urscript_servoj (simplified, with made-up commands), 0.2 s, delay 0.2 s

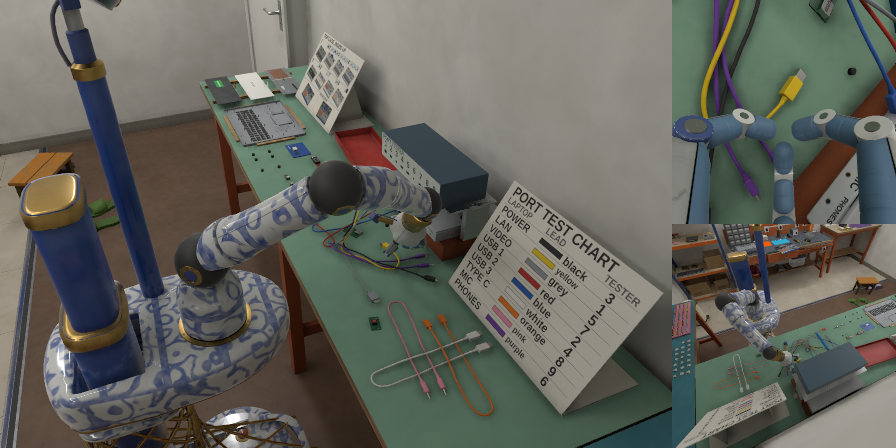R joints 36 52 49 96 -4 42 -25, 563 115 846, 3 54 -84, 88 38 28, 16, tips 0 -16 133, 14 8 133, -14 8 133. Torso joints 474. Base. Camera 26 -916 1722, 27 77 -57, 94 -35 -3
servoj([0.6258, 0.8999, 0.8496, 1.6796, -0.0780, 0.7413, -0.4393])
rq_move(227)
set_thumb([0.000, -0.016, 0.133])
set_index([0.014, 0.008, 0.133])
set_middle([-0.014, 0.008, 0.133])
set_torso([0.474])
set_base([0.000, 0.000, 0.0000])

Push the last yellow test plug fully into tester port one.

servoj([0.5307, 0.9891, 0.8116, 1.6608, -0.1179, 0.6841, -0.4570])
rq_move(226)
set_middle([-0.013, 0.007, 0.133])
set_base([0.000, 0.000, -0.0005])
